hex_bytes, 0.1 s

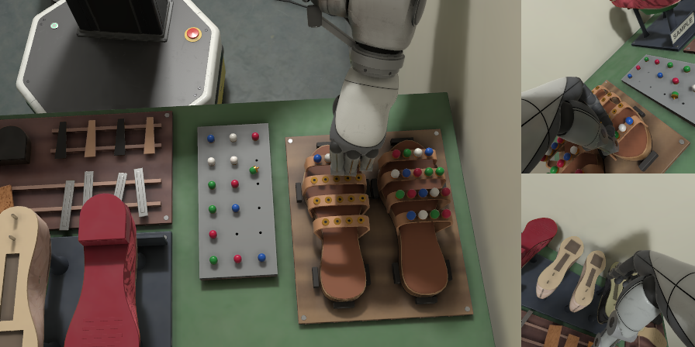R -406 538 267, 0 100 0, -9 0 -100, 104, tips 9 -10 133, 25 112 135, 7 113 135, -11 113 131. L 102 775 332, -1 100 -7, 21 7 98, 0, tips 19 -46 122, 20 -57 123, 7 -47 78, -11 -44 69. Base. Camera 839, -1 93 37, 100 2 0

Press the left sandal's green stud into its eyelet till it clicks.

800800800800800800000800800800800800800800800800800800800801800827800800800FFF8008008008008008008008008008008007EF800800800
